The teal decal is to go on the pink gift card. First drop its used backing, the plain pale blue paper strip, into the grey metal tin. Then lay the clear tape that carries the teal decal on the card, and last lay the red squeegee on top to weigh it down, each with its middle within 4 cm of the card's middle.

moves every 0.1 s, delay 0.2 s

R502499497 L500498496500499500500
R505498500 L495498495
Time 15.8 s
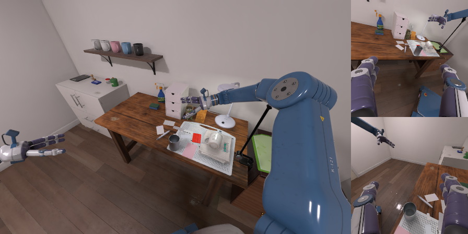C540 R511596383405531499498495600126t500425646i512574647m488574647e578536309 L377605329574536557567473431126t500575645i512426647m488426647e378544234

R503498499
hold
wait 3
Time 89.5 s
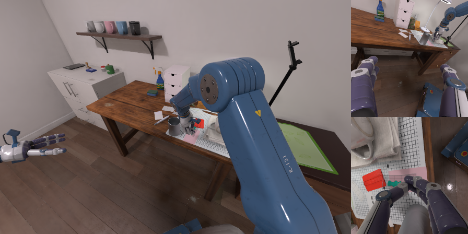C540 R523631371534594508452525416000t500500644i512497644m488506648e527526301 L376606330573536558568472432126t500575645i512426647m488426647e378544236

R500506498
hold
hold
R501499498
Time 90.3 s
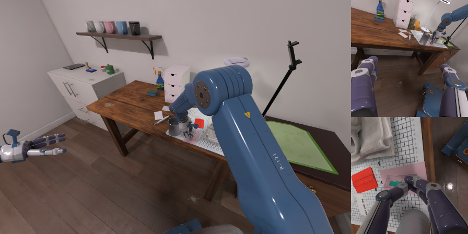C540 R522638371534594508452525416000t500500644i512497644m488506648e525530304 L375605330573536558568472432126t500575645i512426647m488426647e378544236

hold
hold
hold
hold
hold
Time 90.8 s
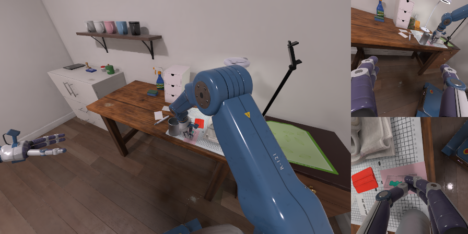C540 R522638371534594509452525416000t500500644i512497644m488506649e525530304 L375605330573536558568472432126t500575645i512426647m488426647e378544236

hold
hold
hold
hold
hold
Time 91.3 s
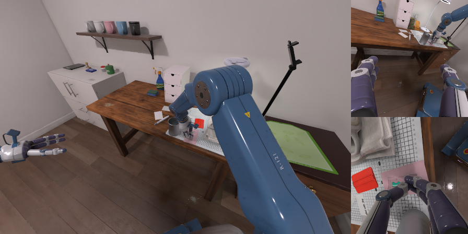C540 R522638371534594508452525416000t500500644i512497644m488506649e525529304 L375605330573536558568472432126t500575645i512426647m488426647e378544236

hold
hold
hold
hold
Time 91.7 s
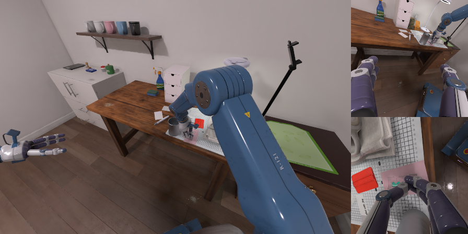C540 R522638371534594508452525416000t500500644i512497644m488506649e525529304 L375605330573536558568472432126t500575645i512426647m488426647e378544236

hold
Rt500515491i500491495m500481490
Rt500503496i500502498m500492494
R500498498t500487501i500513501m500506497
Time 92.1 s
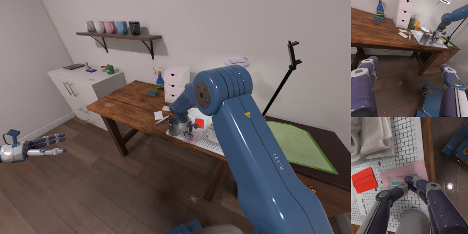C540 R522638371534594508452525416000t500500644i512497644m488506649e525530304 L375605330573536558568472432126t500575645i512426647m488426647e378544236

Rt500482502i500519503m500512499
Rt500480503i500516504m500514500
R501499499t500488502i500513503m500509501
Rt500496500
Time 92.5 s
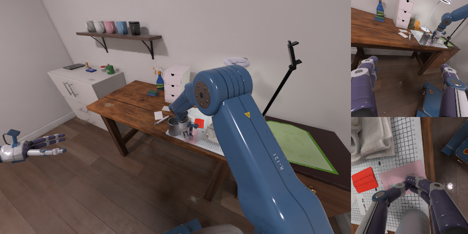C540 R522638371534594509452525416000t500492644i512505644m488509646e525529304 L375605330573536558568472432126t500575645i512426647m488426647e378544236

hold
hold
R501498498
hold
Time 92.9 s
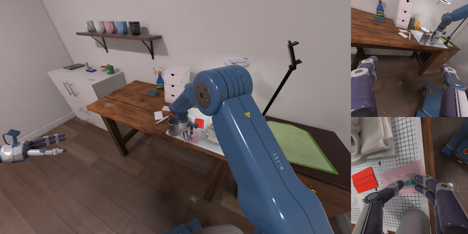C540 R522638371534594509452525416020t500481645i512517647m488518647e525529304 L375605330573536558568472432126t500575645i512426647m488426647e378544236

hold
hold
hold
hold
hold
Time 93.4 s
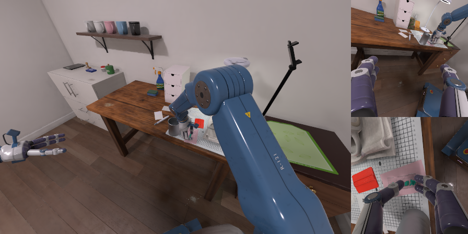C540 R522637371534594508452525416020t500481645i512518647m488518647e525529304 L375605330573536558568472432126t500575645i512426647m488426647e378544236

hold
hold
hold
hold
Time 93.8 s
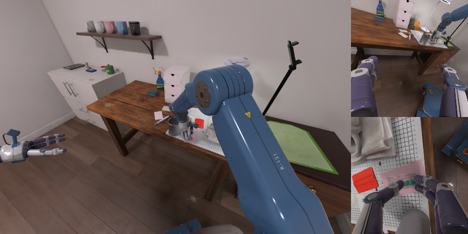C540 R522637371534594508452525416020t500481645i512518647m488518647e525529304 L375605330573536558568472432126t500575645i512426647m488426647e378544236

hold
hold
hold
hold
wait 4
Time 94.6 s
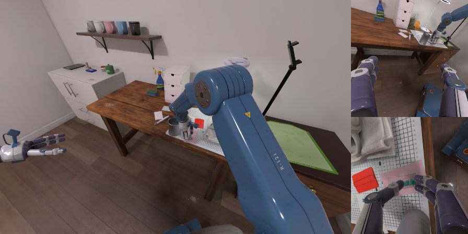C540 R522637371534594508452525416020t500481645i512518647m488518647e525529304 L375605330573536558568472432126t500575645i512426647m488426647e378544236

hold
hold
hold
hold
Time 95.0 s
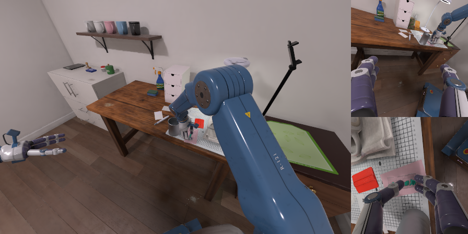C540 R522637371534594509452525416020t500481645i512518647m488518647e525529304 L375605330573536558568472432126t500575645i512426647m488426647e378544236

hold
hold
hold
hold
hold
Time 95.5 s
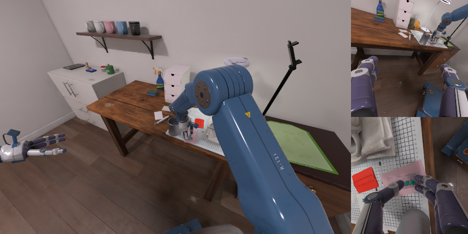C540 R522637371534594508452525416020t500481645i512518647m488518647e525529304 L375605330573536558568472432126t500575645i512426647m488426647e378544236

hold
hold
hold
hold
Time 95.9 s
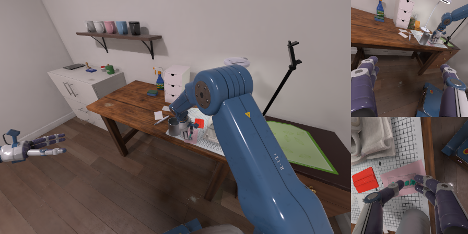C540 R522637371534594508452525416020t500481645i512518647m488518647e525529304 L375605330573536558568472432126t500575645i512426647m488426647e378544236

hold
hold
hold
hold
hold
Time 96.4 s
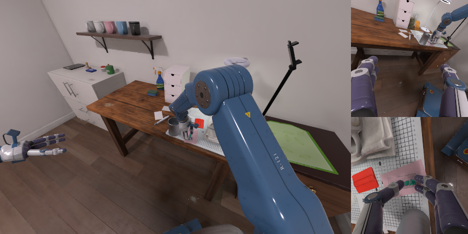C540 R522637371534594508452525416020t500481645i512518647m488518647e525529304 L375605330573536558568472432126t500575645i512426647m488426647e378544236

hold
hold
hold
hold
hold
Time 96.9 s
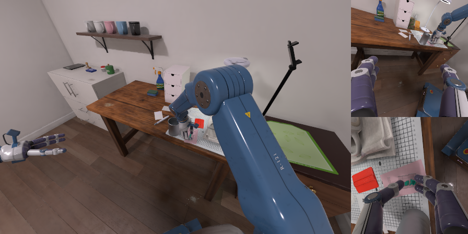C540 R522637371534594508452525416020t500481645i512518647m488518647e525529304 L375605330573536558568472432126t500575645i512426647m488426647e378544236

hold
hold
hold
hold
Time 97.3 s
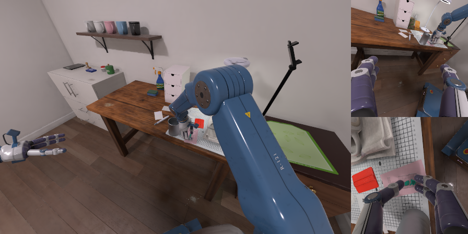C540 R522637371534594508452525416020t500481645i512518647m488518647e525529304 L375605330573536558568472432126t500575645i512426647m488426647e378544236

hold
hold
hold
hold
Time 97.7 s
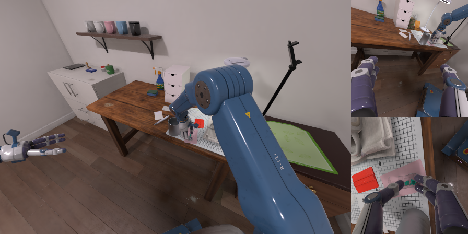C540 R522637371534594508452525416020t500481645i512518647m488518647e525529304 L375605330573536558568472432126t500575645i512426647m488426647e378544236

hold
hold
hold
hold
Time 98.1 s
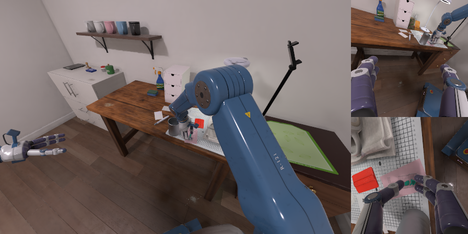C540 R522637371534594509452525416020t500481645i512518647m488518647e525529304 L375605330573536558568472432126t500575645i512426647m488426647e378544236

hold
hold
hold
hold
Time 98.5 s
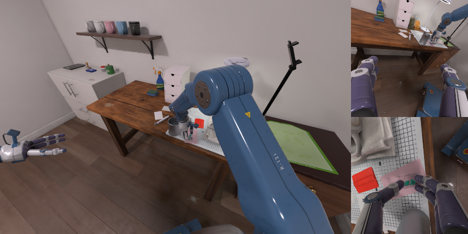C540 R522637371534594508452525416020t500481645i512518647m488518647e525529304 L375605330573536558568472432126t500575645i512426647m488426647e378544236

hold
hold
hold
hold
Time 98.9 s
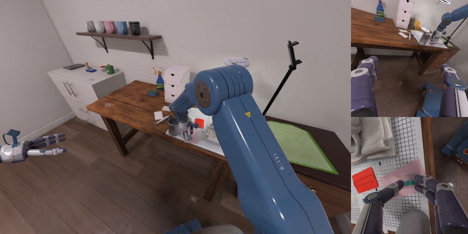C540 R522637371534594508452525416020t500481645i512518647m488518647e525529304 L375605330573536558568472432126t500575645i512426647m488426647e378544236

hold
hold
hold
hold
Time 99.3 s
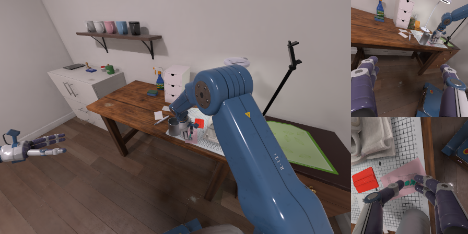C540 R522637371534594508452525416020t500481645i512518647m488518647e525529304 L375605330573536558568472432126t500575645i512426647m488426647e378544236

R501489499
R502480500501502501500
R504475502502508503500
R506476504503512504500
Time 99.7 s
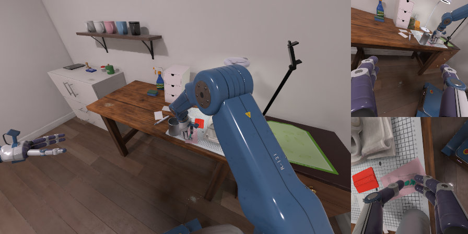C540 R522636371534594508452525416020t500481645i512518647m488518647e526529303 L375606330573536558568472432126t500575645i512426647m488426647e378544236

R509478507503514505500
R511479509503515505500
R512481510503514504500
R512483510502513504500
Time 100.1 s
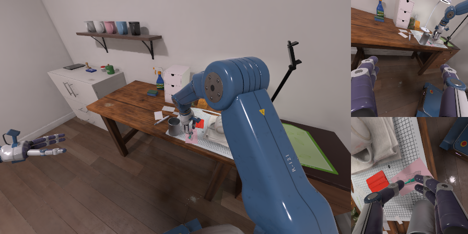C540 R524627374530595507438525425020t500481645i512518647m488518647e531524302 L375605330573536558568472432126t500575645i512426647m488426647e378544236

R508490505502508502500
R503496501
hold
R500499498500500500500
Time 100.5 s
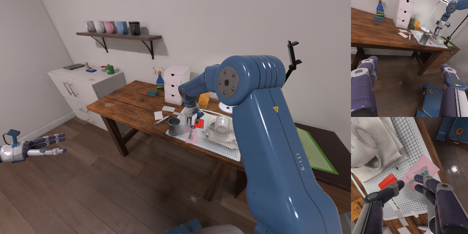C540 R528620378525597505425523438020t500481645i512518647m488518647e537524303 L375605330573536558568472432126t500575645i512426647m488426647e378544236

Ri500501500
Rt500492503i500508502m500508502
Rt500477506i500525505m500526505
Rt500456503i500544502m500542503
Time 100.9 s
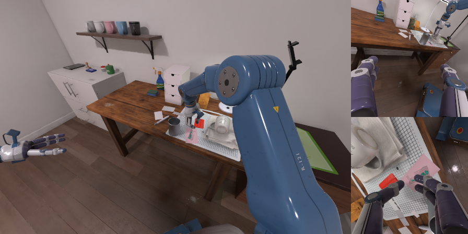C540 R528620378525597506425523438020t500481645i512518647m488518647e537524303 L375605330573536558568472432126t500575645i512426647m488426647e378544236

Rt500453498i500547498m500543499
Rt500468496i500534495m500531496
Rt500483495m500519495
Rt500492497
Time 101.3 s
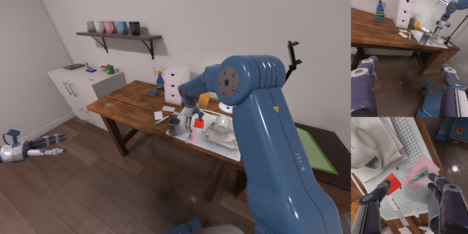C540 R528620378525597506425523438097t500442650i512556651m488555651e537524303 L375605330573536558568472432126t500575645i512426647m488426647e378544236

hold
R502499500t500504499i500495499m500496499
R507500507501504501500t500513500i500489500m500488500
R512502514502509503500i500489500m500488500
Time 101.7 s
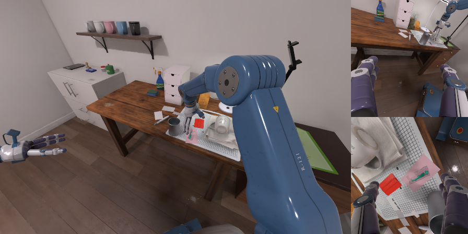C540 R528620378525597506425523438126t500424646i512573647m488573647e537524303 L375605330573536558568472432126t500575645i512426647m488426647e378544236

R515503517503514505500t500510500i500489500m500489500
R515503518504516505500t500507500i500490500m500489500
R515502517504518505500t500506500i500490500m500489500
R514502516504518505500t500506500i500489500m500489500
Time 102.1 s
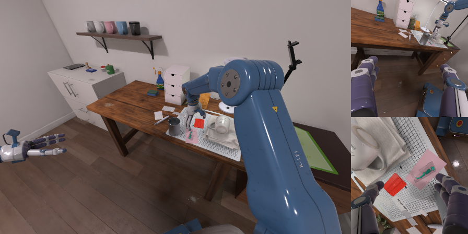C540 R532621384522597505417521448106t500437646i512561647m488560647e541527307 L375606330573536558568472432126t500575645i512426647m488426647e378544236

R514503516504518506500t500506500i500489500m500489498
R514503517504517506500t500507499i500489495m500489493
R515502517504518506500t500508499i500489490m500488488
R514502516504518505500t500509498i500487484m500488486
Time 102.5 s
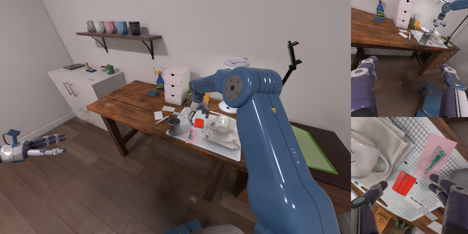C540 R537623392515599505405516472086t500445646i512548647m488547646e547533312 L375605330573536558568472432126t500575645i512426647m488426647e378544236

R514501516505518505500t500509495i500489488m500489490
R512501515505517505500t500509492i500490493m500495495
R506504510504517506500t500510489i500497498m500497499
R500508505504517505500t500512488i500496499m500497499
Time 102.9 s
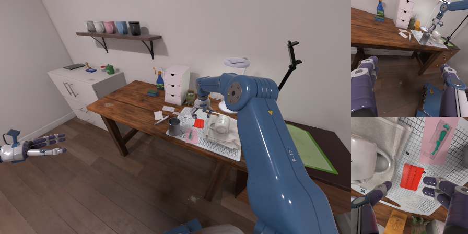C540 R542624400509599507400509498059t500455644i512532633m488531632e551539316 L375605330573536558568472432126t500575645i512426647m488426647e378544236

R498515500504513504500t500510492m500497500
R499518497502506502500t500505498i500499500m500499500
R501513496501502501500t500498504i500496499m500496499
R502504496t500494503i500499500m500499500
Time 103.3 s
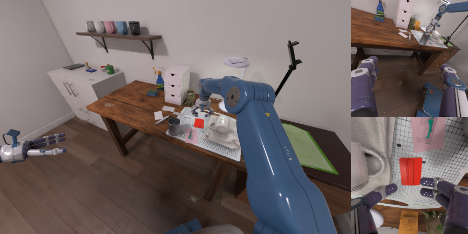C540 R543628404503599511402501521040t500469630i512527631m488527631e552543318 L375605330573536558568472432126t500575645i512426647m488426647e378544236

Rt500500498
Rt500503496i500501500
hold
Rt500503499i500501500
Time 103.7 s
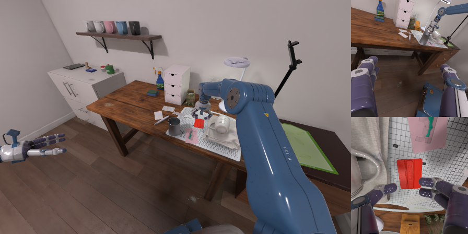C540 R543632404503599512403500523041t500467632i512525630m488526630e552544318 L375605330573536558568472432126t500575645i512426647m488426647e378544236

R502500497t500503500
R502504497498501500500t500502500
R502509497496501500500
R502512498496500501500
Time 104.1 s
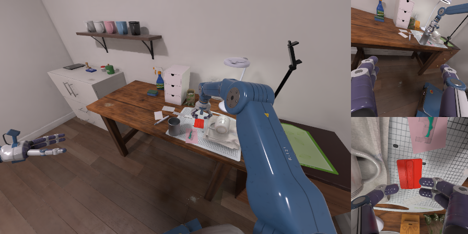C540 R543632404503599512403500523037t500472629i512526630m488526631e553544318 L375605330573536558568472432126t500575645i512426647m488426647e378544236

R502514497496500501500
R502513496496501501500
R502511494497501500500
R502507493498500500500
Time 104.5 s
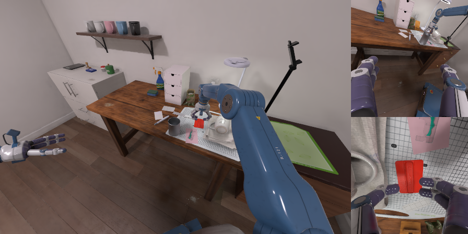C540 R543637405501600505403500523036t500473629i512526630m488526631e551551321 L375606330573536558568472432126t500575645i512426647m488426647e378544236

R502505493
hold
hold
hold
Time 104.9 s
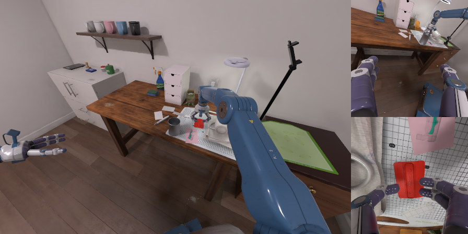C540 R543640405501600502403500523036t500473629i512526630m488526631e550557323 L375605330573536558568472432126t500575645i512426647m488426647e378544236

hold
R502505491
R502509491500501500500
R502509491
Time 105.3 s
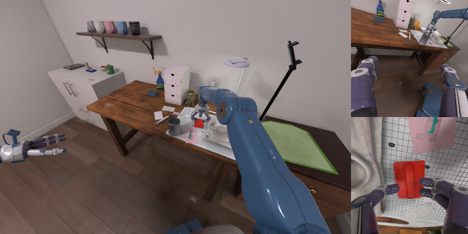C540 R543641406501600502403500523036t500473629i512526630m488526631e550558323 L375605330573536558568472432126t500575645i512426647m488426647e378544236

R502506492
hold
R502501492
hold
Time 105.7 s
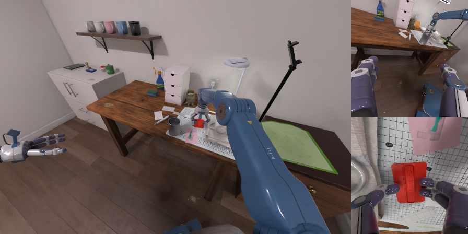C540 R543644405501600502403500524036t500473629i512526630m488526631e550559324 L375605330573536558568472432126t500575645i512426647m488426647e378544236

hold
R502500492500500500500
hold
R502501491
hold
R502501492
R502501492500500500500
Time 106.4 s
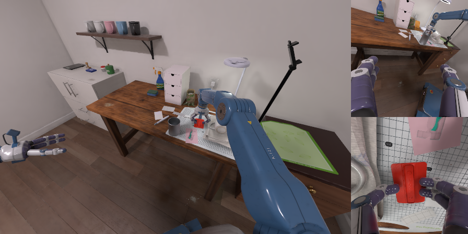C540 R543644405501600503403500523036t500473629i512526630m488526631e550559324 L375605330573536558568472432126t500575645i512426647m488426647e378544236

R502502491
hold
R502501492
hold
